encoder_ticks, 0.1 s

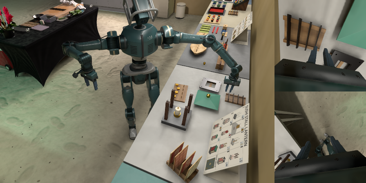R joints 116 76 -103 107 -80 100 -104, 400 -387 325, 0 0 -100, -70 -71 0, 66. L joints 85 76 -123 51 116 -60 -61, 361 674 71, 1 -1 -100, -50 -87 0, 22. Torso joints 485. Base. Camera 1368 -207 1086, -74 9 -66, 16 99 -4
3369,2907,873,3260,1138,3183,860,66,3014,2910,646,2633,3369,1366,1354,22,485,0,0,2048

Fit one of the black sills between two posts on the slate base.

3369,2906,872,3259,1138,3184,860,66,3014,2911,646,2634,3369,1366,1354,22,485,-9,16,2016
